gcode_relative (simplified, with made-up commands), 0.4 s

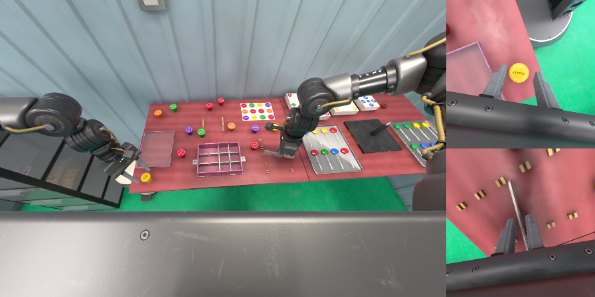R 430 -245 32, 0 0 -100, 98 -20 0, 18. L 319 305 65, -17 -29 -94, -86 51 0, 45. Base. Head 0 60. Camera 118 0 598, 50 0 -86, 0 -100 0

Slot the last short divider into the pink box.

T1 G91 G1 X0.0 Y0.1 Z-4.3 A0.1 B0.1 C0.2 S0.0
